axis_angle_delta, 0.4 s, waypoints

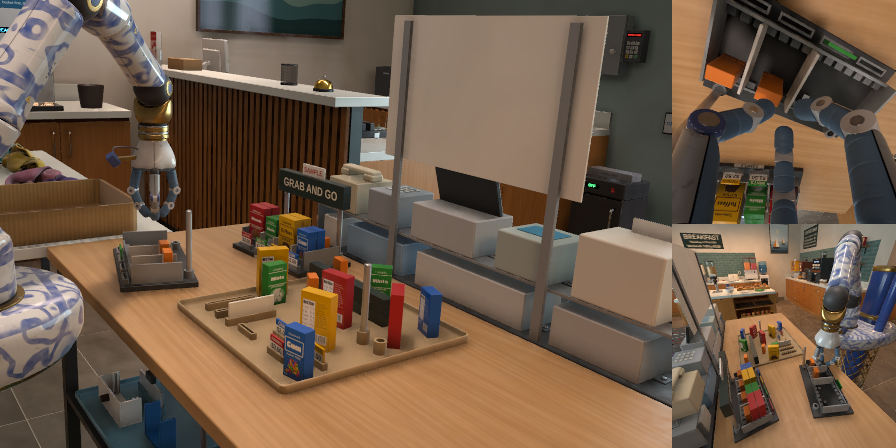R 453 284 134, 0 -1 -100, 34 94 -1, 20, tips 0 -18 147, 16 9 146, -15 9 146. Base. Camera -60 -1055 491, 57 78 -25, 81 -58 5

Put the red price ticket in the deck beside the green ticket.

position: 0.7 -13.2 6.2; rotation: -0.01 0.03 -1.00 18.9; gripper: 2.0; thumb: 0.0 0.0 0.0; index: 0.0 0.0 0.0; middle: 0.0 0.0 0.0
base: 0.0 0.0 0.0
